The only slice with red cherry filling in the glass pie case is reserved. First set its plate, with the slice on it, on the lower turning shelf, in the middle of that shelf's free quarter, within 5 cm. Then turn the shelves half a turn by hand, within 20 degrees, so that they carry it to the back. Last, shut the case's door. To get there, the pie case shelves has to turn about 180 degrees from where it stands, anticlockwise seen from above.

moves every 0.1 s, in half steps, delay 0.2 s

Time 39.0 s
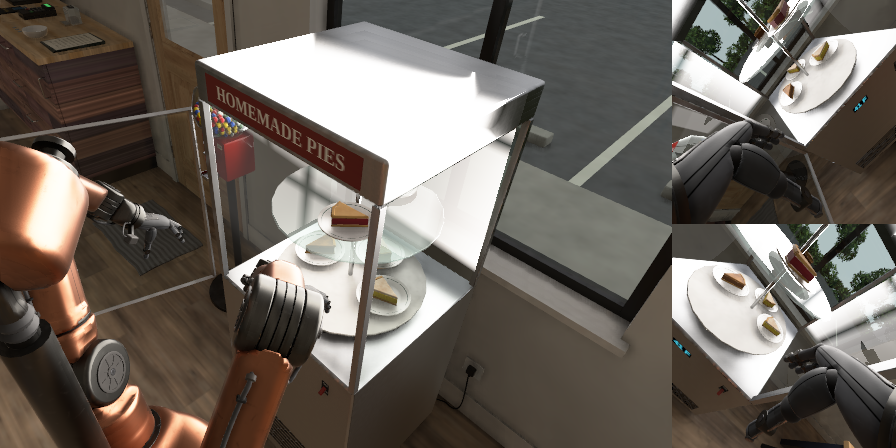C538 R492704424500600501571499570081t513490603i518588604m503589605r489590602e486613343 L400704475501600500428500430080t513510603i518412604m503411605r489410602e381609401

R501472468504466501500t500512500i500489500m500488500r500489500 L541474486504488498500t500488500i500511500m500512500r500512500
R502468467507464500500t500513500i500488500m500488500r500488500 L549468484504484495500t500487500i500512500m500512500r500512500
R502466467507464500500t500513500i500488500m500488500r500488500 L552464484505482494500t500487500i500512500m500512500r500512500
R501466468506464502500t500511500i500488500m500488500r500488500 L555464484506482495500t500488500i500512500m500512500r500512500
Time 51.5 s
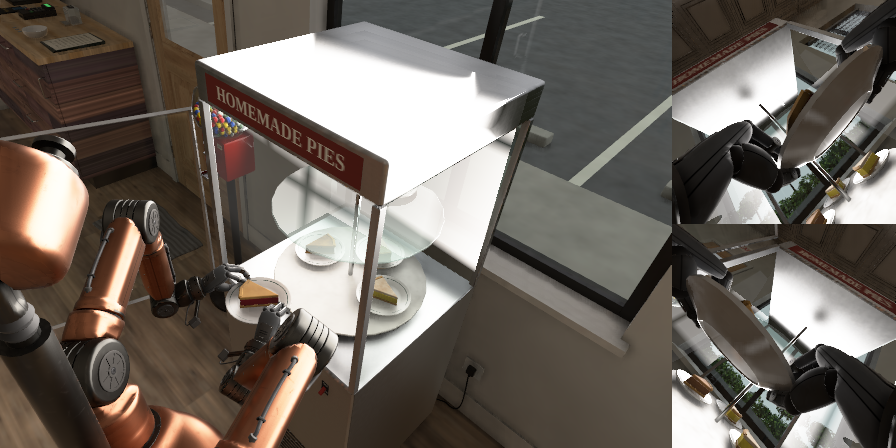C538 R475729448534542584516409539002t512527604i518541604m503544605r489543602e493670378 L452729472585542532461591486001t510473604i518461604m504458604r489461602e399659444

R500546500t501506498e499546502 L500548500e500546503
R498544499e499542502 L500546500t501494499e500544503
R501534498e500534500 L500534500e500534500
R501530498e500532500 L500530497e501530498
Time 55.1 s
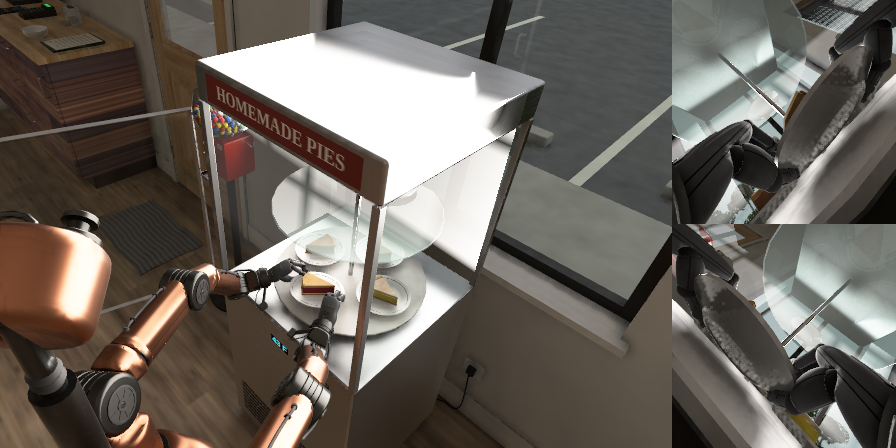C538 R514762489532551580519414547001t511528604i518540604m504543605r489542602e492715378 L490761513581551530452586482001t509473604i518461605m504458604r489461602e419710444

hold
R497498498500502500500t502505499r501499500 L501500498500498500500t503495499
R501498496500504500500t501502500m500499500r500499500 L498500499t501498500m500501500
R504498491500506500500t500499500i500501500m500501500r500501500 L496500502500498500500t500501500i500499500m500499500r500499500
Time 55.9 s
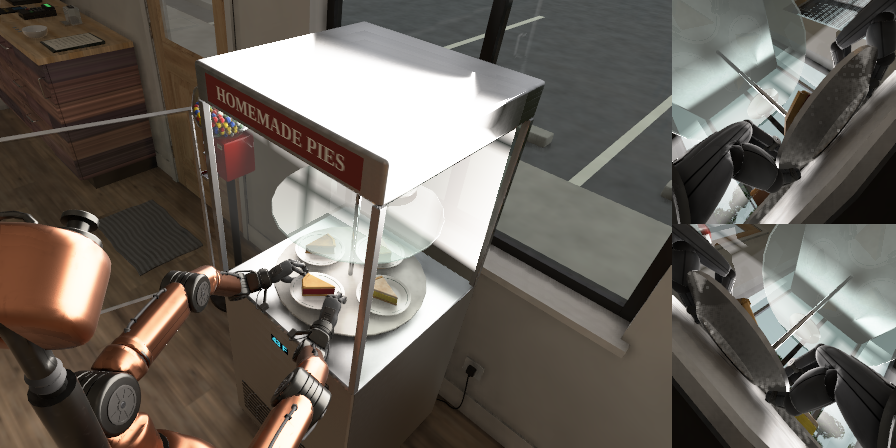C538 R516762487535552578521415547005t511525605i518541604m504544604r489543602e493715378 L490762513580551531452586482004t509475604i518460605m504457605r489460602e420711444

R509498482500508500500t502499500i500507501m500505501r500506500 L492500507499496502500t503499500m500494501r500492500
R502498474500506500500t501501501r500504500 L492500507500494500500t502496500r500495500
R494490468499506502500t501504501 L491500506500494500500
R480468460493504502500 L488498506500494500500
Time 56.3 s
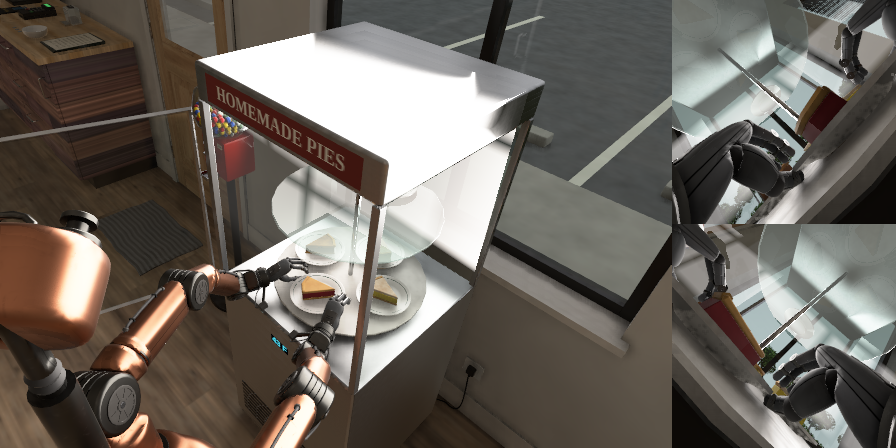C538 R518762484540552576524414546019t512521604i518552605m504553605r489552602e495712377 L488762515579552534452586480019t512479604i518448605m504447605r489449602e419710444

R470446453489502504500 L486498505
R468434443484500508500 L486498502500496500500
R466430435481498508500 L484498501499494502500
R468428429480496510500e526386452 L482496501
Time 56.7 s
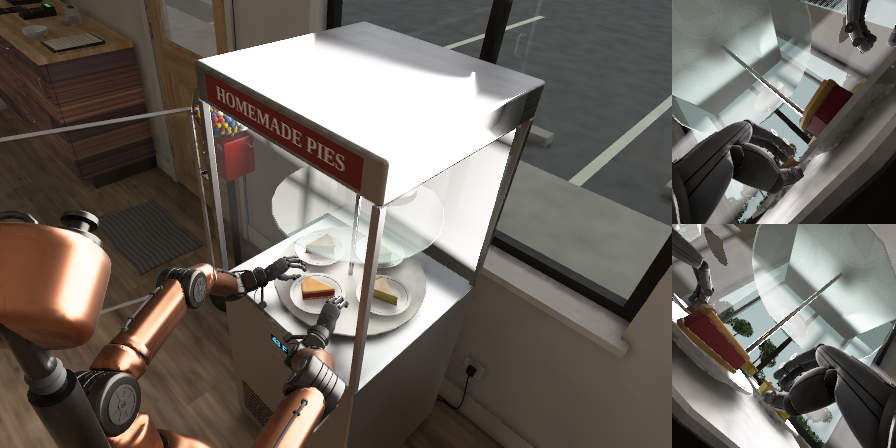C538 R514756476541555573527417548016t513524605i518553605m504554605r489554602e500698375 L486762517577552537454586478016t513475604i518446605m504446605r489446602e418709445

R470428427479496512500e523390442 L480494500499496504500
R472428427477496510500 L481492506494494511500
R471426426477496510500 L482488514491490516500
R470428427479496512500 L482490517490490517500
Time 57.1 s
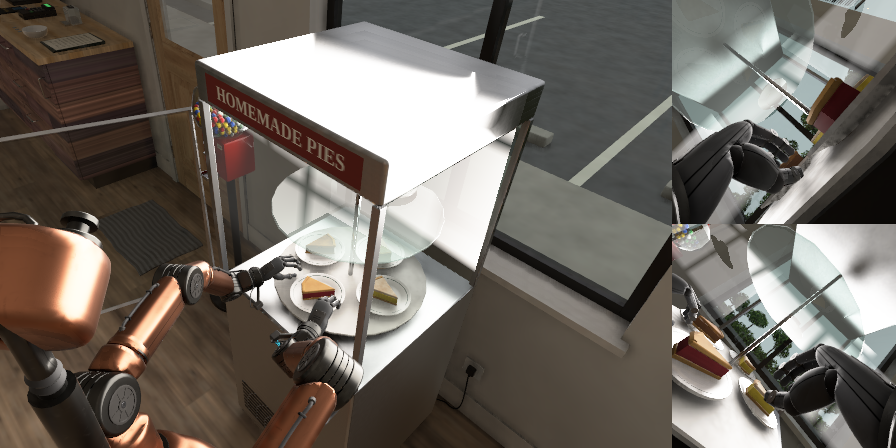C538 R506741461534568565531427560016t513525605i518553605m504554605r489554602e505674366 L482762517575553539453585475016t513475604i518446605m504446605r489446602e416705445

R470428427479496512500 L484488518488490519500
R470428427477496510500 L484488518488490519500
R474428425477498510500 L484488518488488516500
R482430424482502511500 L485496516489490514500
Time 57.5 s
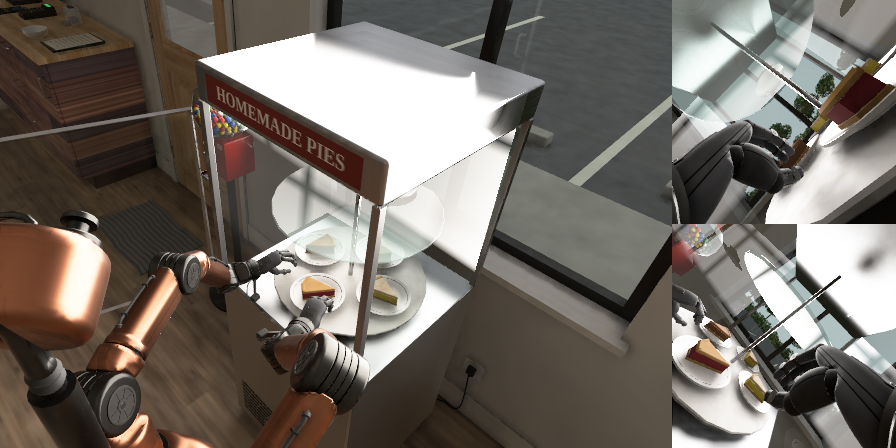C538 R499725445526580555534440572016t513525605i518553605m504554605r489554602e504651350 L478760520565565540445576465016t513475604i518446605m504446605r489446602e415696445

R493432420486508509500 L489502512491492516500
R510438417488516506500 L490506510493494512500
R525444416492522504500 L491508508494494511500
R540452417496528502500 L495514506
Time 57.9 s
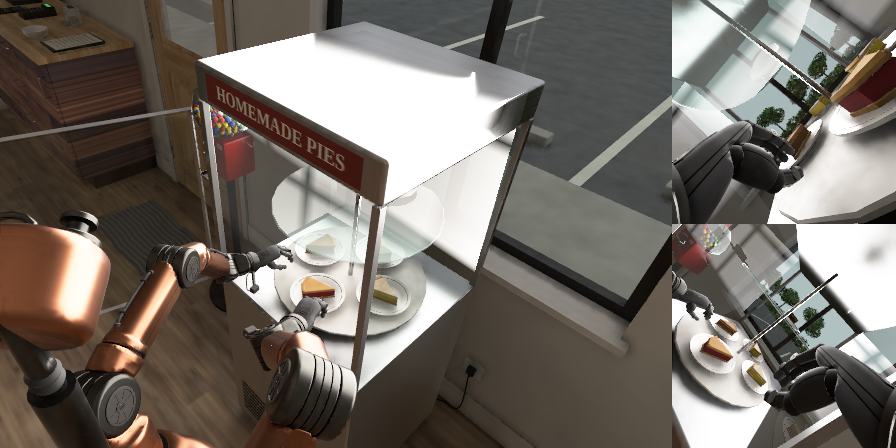C538 R495710428521588543538452579016t513525605i518553605m504554605r489554602e496635330 L475759524554575538439566456016t513475604i518446605m504446605r489446602e416690444

R551460418500534500500 L500516503
R557464420501538498500 L500518500
R558466423501536498500 L500514500
R547472438501530498500 L498514499
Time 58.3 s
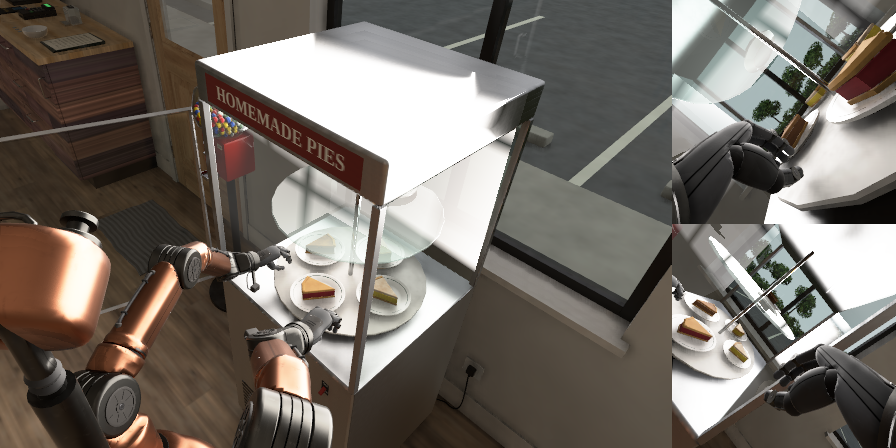C538 R503700409527590536554455571016t513525605i518553605m504554605r489554602e489627311 L473763525549579538437562452016t513475604i518446605m504446605r489446602e417692444

R534482455501522498500 L500514497t500502501
R518490479500512497500 Lt500504502
Lt500506502
Lt500508502
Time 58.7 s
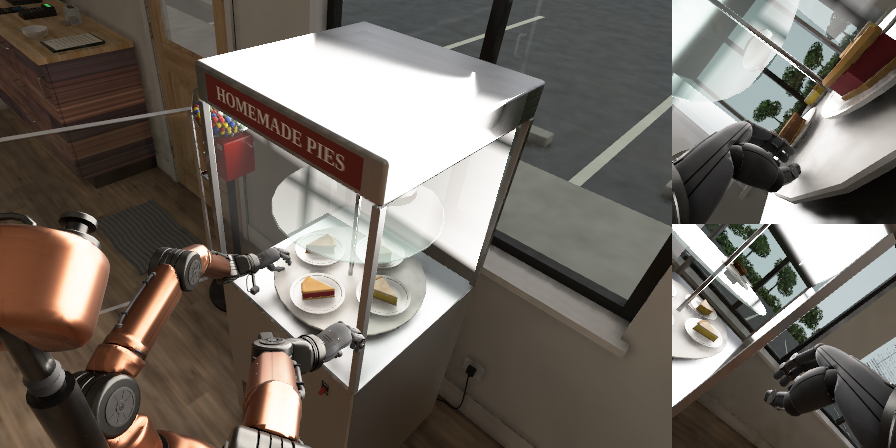C538 R513694396535589530568454557016t513525605i518553605m504554605r489554602e485626300 L473764525549578538438562453011t512470603i518446605m504446605r489446602e417693445

Lt501510502
Lt501511503
Lt501512503
Lt502513503
R500500503 Lt502513502
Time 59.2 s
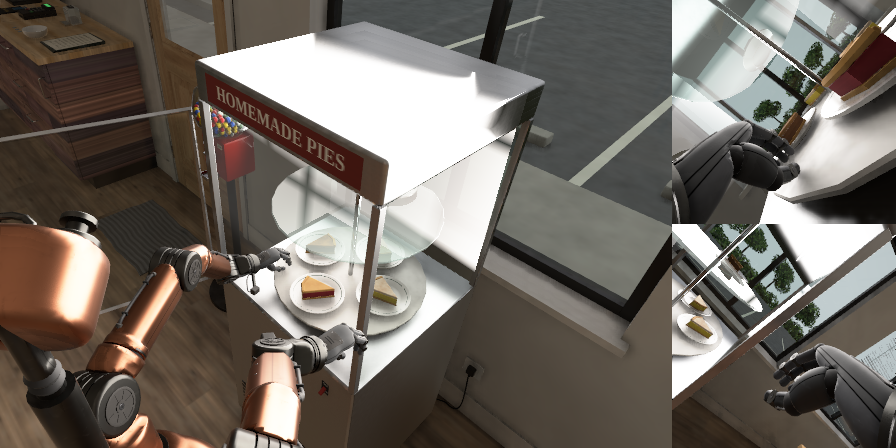C538 R514693395536589529569454556016t513525605i518553605m504554605r489554602e485626300 L473764525549578538438562453011t512470603i518446605m504446605r489446602e417693445

L500512500t502514502
Lt502515502
R502500501
Lt501515502
L501514496t501516502
L501514488
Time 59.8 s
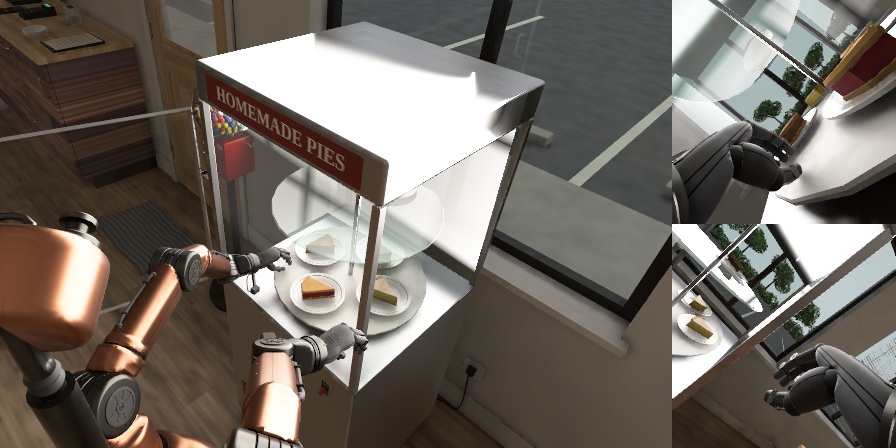C538 R514693395536589529569453556016t513525605i518553605m504554605r489554602e485626300 L473764525549578538438562453013t513472604i518446605m504446605r489446602e417693445

L502514477t500517502
L502514467
L504514455t501517503
L505514446497498500500t501517503
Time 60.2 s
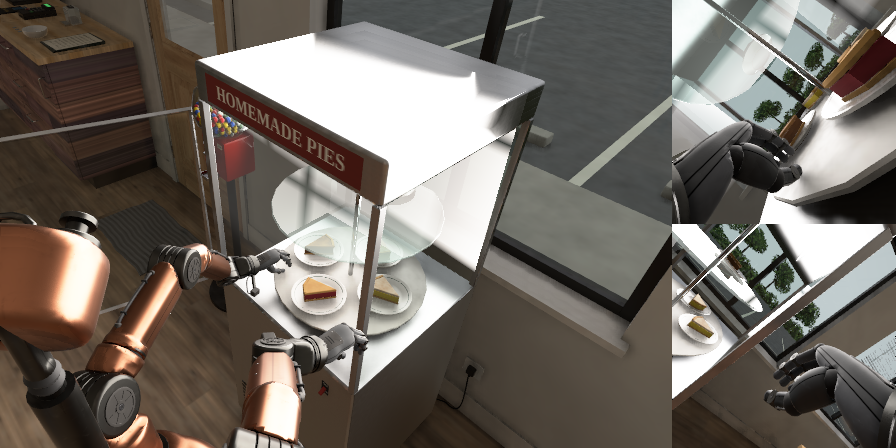C538 R514693395536589529569453556016t513525605i518553605m504554605r489554602e485626300 L474764522549578538438562453014t513473603i518446605m504446605r489446602e417691444

L510514440t501518503
L515516436499498502500t501518502
L521516436e521476488
L522516437t501519502
